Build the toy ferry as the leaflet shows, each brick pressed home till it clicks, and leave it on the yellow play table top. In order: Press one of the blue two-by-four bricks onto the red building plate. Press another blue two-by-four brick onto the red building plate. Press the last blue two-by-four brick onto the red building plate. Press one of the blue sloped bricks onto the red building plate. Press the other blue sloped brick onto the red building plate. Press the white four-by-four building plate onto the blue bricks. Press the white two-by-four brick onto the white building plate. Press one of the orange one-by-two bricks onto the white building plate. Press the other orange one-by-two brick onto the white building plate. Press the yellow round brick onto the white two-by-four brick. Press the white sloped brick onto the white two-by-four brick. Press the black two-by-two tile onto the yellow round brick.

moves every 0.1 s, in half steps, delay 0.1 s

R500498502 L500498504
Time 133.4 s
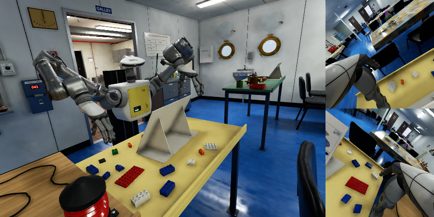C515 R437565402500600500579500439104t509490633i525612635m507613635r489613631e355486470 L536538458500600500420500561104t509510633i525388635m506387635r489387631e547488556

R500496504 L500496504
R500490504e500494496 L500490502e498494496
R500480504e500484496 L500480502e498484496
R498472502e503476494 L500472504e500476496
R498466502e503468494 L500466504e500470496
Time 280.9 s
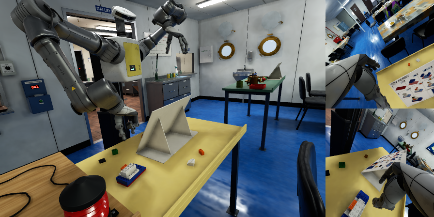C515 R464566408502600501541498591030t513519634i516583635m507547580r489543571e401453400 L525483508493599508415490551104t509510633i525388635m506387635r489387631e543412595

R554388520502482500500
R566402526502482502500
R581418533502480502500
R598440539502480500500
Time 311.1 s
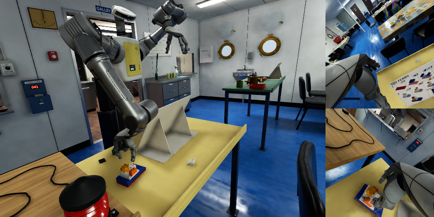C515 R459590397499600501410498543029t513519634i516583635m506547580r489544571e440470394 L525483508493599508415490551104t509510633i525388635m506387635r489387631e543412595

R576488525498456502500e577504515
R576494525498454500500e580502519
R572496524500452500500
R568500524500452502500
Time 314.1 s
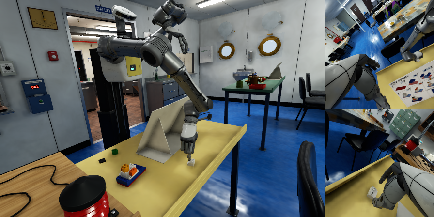C515 R531606418498600497460497409029t513519634i516582635m506547580r489544571e498486424 L525483508493599508415490551104t509510633i525388635m506387635r489387631e543412595

R498528504
R498520502
R498512502
R498506502
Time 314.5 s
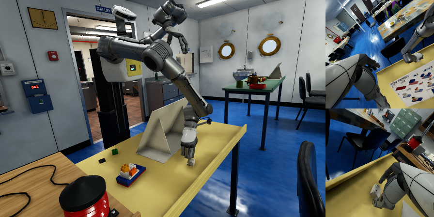C515 R531612418498600497460496408029t513519634i516582635m506547580r489544571e499491426 L525483508493599508415490551104t509510633i525388635m506387635r489387631e543411595

R500502502
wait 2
Rt500501500i500499500
Rt501504500i500496500
hold
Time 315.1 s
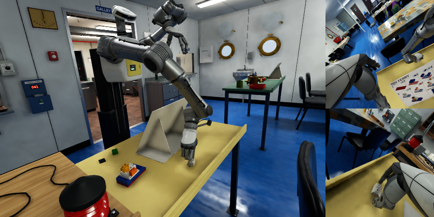C515 R531613418499600497460496408029t513519634i516582635m506547580r489544571e499492427 L525483508493599508415490551104t509510633i525388635m506387635r489387631e543411595

Rt501504500i500496500
Rt501504500i500496500
hold
Rt501503500i500496500
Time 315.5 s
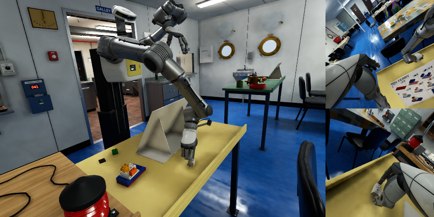C515 R531613418499600497460496408023t514523634i517579635m506547580r489544571e499492427 L525483508493599508415490551104t509510633i525388635m506387635r489387631e543411595

Rt500503500
Rt500503500i499497500
Rt500503500i499497500
Rt501504500i500496500
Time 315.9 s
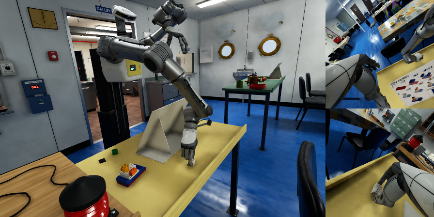C515 R531613418499600497460496408017t515528634i516574635m507547580r489544571e499492427 L525483508493599508415490551104t509510633i525388635m506387635r489387631e543411595

Rt500499500i500499500
Rt501515496i502485496m500500498r500500499
Rt503530489i505471489m500500496r500500497
Rt505540482i507462482
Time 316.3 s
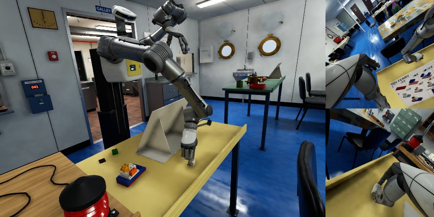C515 R531613418499600497460496408014t515529634i517572635m507547579r489544570e499492427 L525483508493599508415490551104t509510633i525388635m506387635r489387631e543411595

Rt505539483m500500497r500500497
Rt504538483i504462482m500500497r500500497
Rt504538483m500500497r500500497
Rt505538483m500500497r500500497
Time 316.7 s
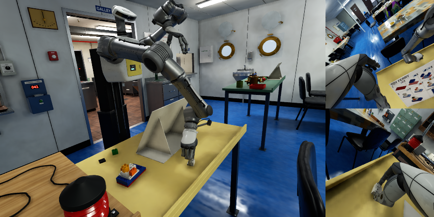C515 R531613418499600497460496408012t515531633i517572635m507547575r489544566e499492427 L525483508493599508415490551104t509510633i525388635m506387635r489387631e543411595

R498496502t504538483i505462482m500500497r500501497
R498484502t505538483m500500497r500501497
R498468502500502500500t505538483m500500497r500501497
R492452501500508500500t505538483m500501497r500501498
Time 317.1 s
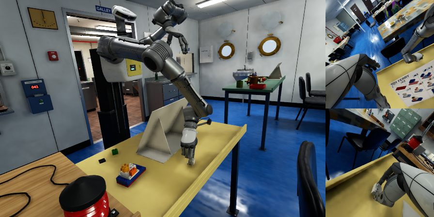C515 R531611418499600497460496408012t515531633i518572635m507547571r489545563e498491426 L525483508493599508415490551104t509510633i525388635m506387635r489387631e543412595

R482440498500516500500t505538483
R464438494500528500500t505538483m500501498r500502499
R447442490500538502500t505538483m500501499
R431454486500546502500t505538483
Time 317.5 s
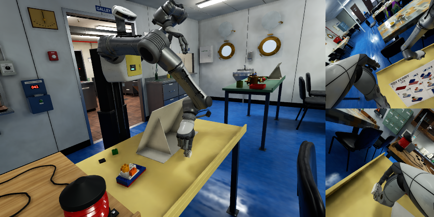C515 R525599417499600497446497416012t515531633i517572635m507548568r489546561e495482421 L525483508493599508415490551104t509510633i525388635m506387635r489387631e543411595

R427462486500550502500t505538483
R425470485502552502500t505538483
R427474486502554502500t505538483e452484464
R427478486500556502500t505538483
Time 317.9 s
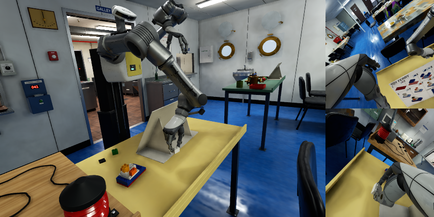C515 R510592414497600498420497441013t515531633i517572635m507549568r489547560e486476412 L525483508493599508415490551104t509510633i525388635m506387635r489387631e543412595

R429480486500554502500t505538483
R427484486502554502500t505538483
R427486484502554500500t505538483
R425490483500554500500t505538483
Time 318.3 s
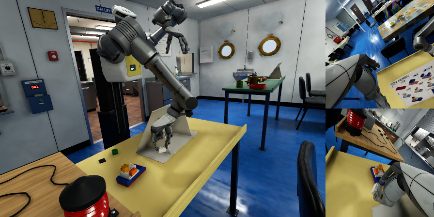C515 R495588410496600499403496477013t515531633i517572635m507549568r489547560e474473405 L525483508493599508415490551104t509510633i525388635m506387635r489387631e543412595

R423492485500554502500t505538483
R423496485500554502500t505538483
R421498485502552500500t505538483
R421502485502548500500t505538483
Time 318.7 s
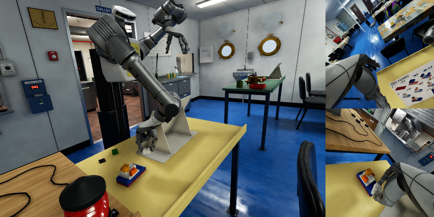C515 R479587407496600500402496517013t515531633i517572635m507549568r489547560e458472398 L525483508493599508415490551104t509510633i525388635m506387635r489387631e543412595

R425506485500544500500t505538483
R437510487500534500500t505538483
R451514490500524500500t505538483
R468516494500516500500t505538483e486506498
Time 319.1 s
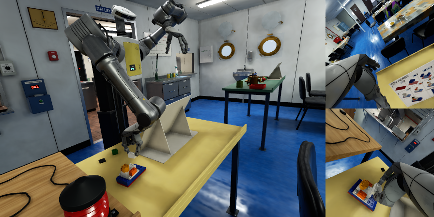C515 R464589403496600502411496545013t515531633i517572635m507549568r489547560e443472395 L525483508493599508415490551104t509510633i525388635m506387635r489387631e543412595

R482516498500510500500t505538483
R492510501t505538483
R496504504500502500500t505538483
Rt506538483
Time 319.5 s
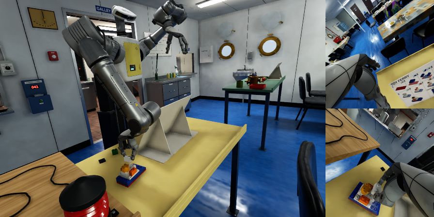C515 R461592403496600502414496551013t515531633i517572635m507549568r489547560e441473394 L526483508493599508415490551104t509510633i525388635m506387635r489387631e543412595

Rt506538483
R500498502t506538483
R500498502t506538483
Rt506538483
Rt506538483
Rt506538483
Rt506538483
Rt506538483
Rt506538483
Rt506538483
R502500504500500498500t506538483
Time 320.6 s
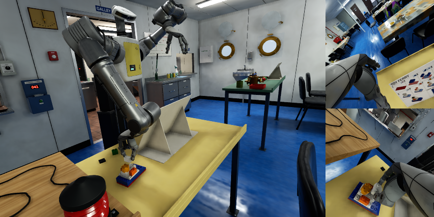C515 R461593403496600502414496551013t515531633i517572635m507549568r489547560e441473394 L525483508493599508415490551104t509510633i525388635m506387635r489387631e543412595

R504504504500502496500t506538483
R502512504t506538483
R500518502t506538483
R500520500t506538483
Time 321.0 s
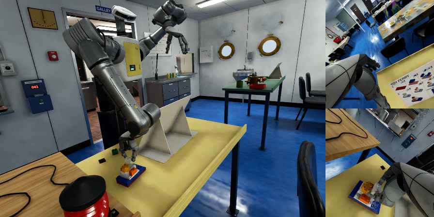C515 R461595403497600502414497552013t515531633i517572635m507549568r489547560e441474394 L525483508493599508415490551104t509510633i525388635m506387635r489387631e543412595

R498518500t506538483
R498512502t506538483
R498506502t506538483
R498504502t506538483
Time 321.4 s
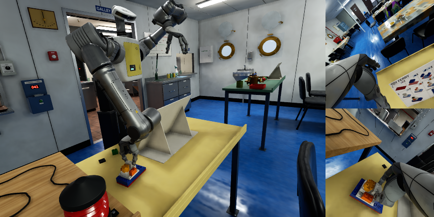C515 R462599403498600502414497552013t515531633i517572635m507549568r489547560e442478395 L525483508493599508415490551104t509510633i525388635m506387635r489387631e543412595

R496506502t506538483
R498508504t506538483
R498510504t506538483
R498514504t506538483
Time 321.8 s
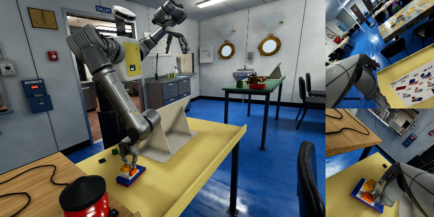C515 R461600403498600502415497552013t515531633i517572635m507549568r489547560e443479395 L525483508493599508415490551104t509510633i525388635m506387635r489387631e543412595

R498516502t506538483
R498518502t504538483
R498520504t504538483
Rt504537483
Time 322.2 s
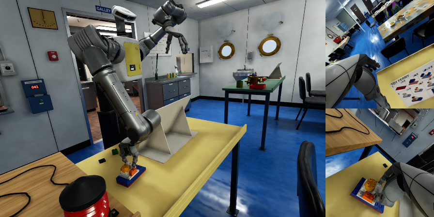C515 R461601403498600502415497552012t516532633i517572635m507549568r489547560e443479395 L525483509493599507415490551104t509510633i525388635m506387635r489387631e543412595

R498518502t504538483
R498510502t504538483
R498502502t504538483
R498500504t504538483
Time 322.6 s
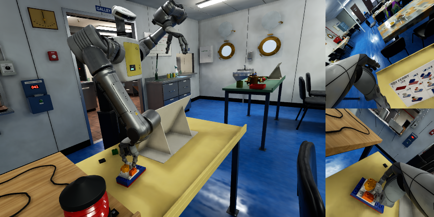C515 R461601403498600502414497552013t515531633i517572635m507549568r489547560e443479395 L525483508493599508415490551104t509510633i525388635m506387635r489387631e543412595

R498500504t504538483
Rt504538483
Rt504538483
Rt505538483
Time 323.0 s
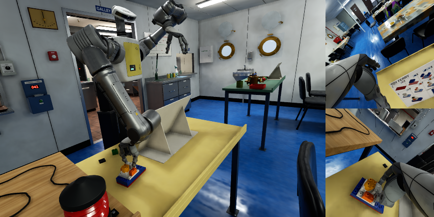C515 R461600403498600502414497552013t515531633i517572635m507549568r489547560e443479395 L525483508493599508415490551104t509510633i525388635m506387635r489387631e543412595

R498498502t505538483
Rt503529489i504471488
R500498502t501510497i501489497
Rt500499500i500501500
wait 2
Rt500500499i501500500
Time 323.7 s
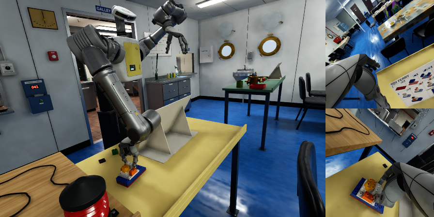C515 R461600403498600502414497552016t515529633i517574635m507549568r489547560e443479395 L525483508493599508415490551104t509510633i525388635m506387635r489387631e543412595

Rt500498500i501502500
Rt499492500i500507500m500499504r500499503
Rt499492501i499508500m500499506r500497506
Ri499505500m500500506r500497507
Ri499502500m500500507r500498507
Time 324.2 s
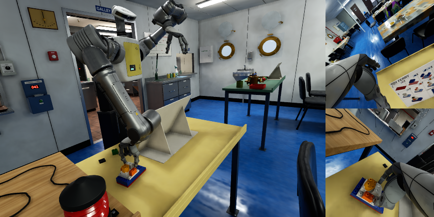C515 R461600403498600502414497552026t514522634i517581635m507548572r489545565e443479395 L525483508493599508415490551104t509510633i525388635m506387635r489387631e543412595

R498490502t499498500i499501500m500500506
R498482502m500499505r500500503
R498468504
R498458504r500500501
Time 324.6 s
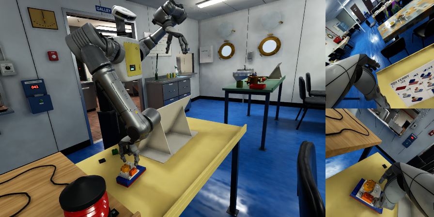C515 R461598403498600502414497552029t513519634i516583635m507547579r489543570e442478395 L525483508493599508415490551104t509510633i525388635m506387635r489387631e543412595

R500454502
R500458502
R500470502500500500500
R498482502
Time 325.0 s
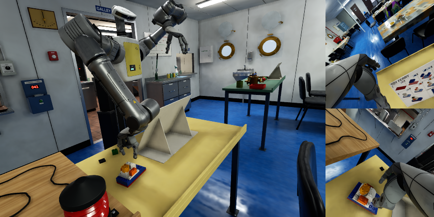C515 R461589403498600502414497552029t513519634i516583635m507547580r489543571e438471394 L525483508493599508415490551104t509510633i525388635m506387635r489387631e543412595

hold
R500496502
hold
hold
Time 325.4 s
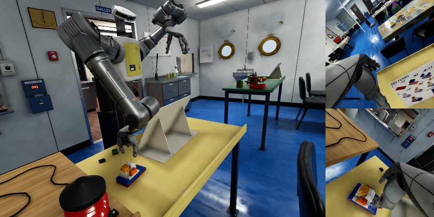C515 R461588403498600502414497552029t513519634i516583635m507547580r489543571e437470394 L525483508493599508415490551104t509510633i525388635m506387635r489387631e543412595

hold
Rt500497501i500504501
Rt498488502i500514502
Rt496478501i500523501
Rt496476498i500522498
Rt497483497i500515497
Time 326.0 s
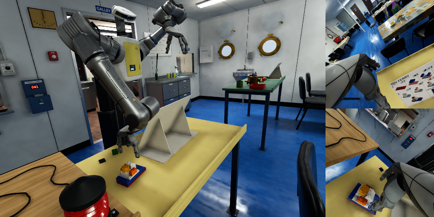C515 R461588403498600502414497552055t511502636i516601637m507547580r489543571e437470394 L525483508493599508415490551104t509510633i525388635m506387635r489387631e543412595

hold
hold
hold
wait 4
R491496509500502500500t500502501i500497501
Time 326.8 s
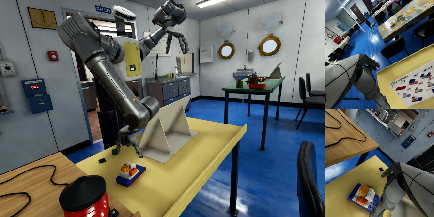C515 R461588403498600502414497552073t509490633i516612634m507547580r489543571e437470394 L525483508493599508415490551104t509510633i525388635m506387635r489387631e543412595

R480494516500504498500t501506501i500492501
R463494528500506498500t501510501i500489501e480486500
R447498540500510498500t501510500i500488500
R434502551500516498500i500489498
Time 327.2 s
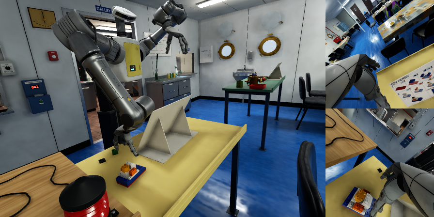C515 R456588407499600502416498555061t510497634i516602635m507547580r489543571e434468394 L525483508493599508415490551104t509510633i525388635m506387635r489387631e543412595

R423506558502520498500i500489495
R414514563504524498500t500502499i500490492
R412522565504526496500t501505499i500490490
R414530565504526496500t502509496i501491493
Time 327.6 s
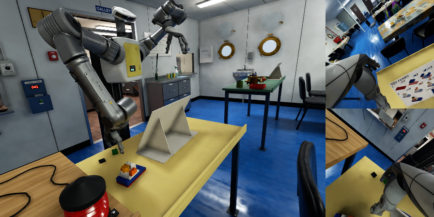C515 R439590419501600503426498567048t511503634i516587629m507547580r489543571e423466394 L525483508493599508415490551104t509510633i525388635m506387635r489387631e543413596

R416536563504526496500t502510493i500496497
R421540557502522498500t503510490i501497499
R430540552502520498500t502510492i500498500
R443538542502516498500t501507497
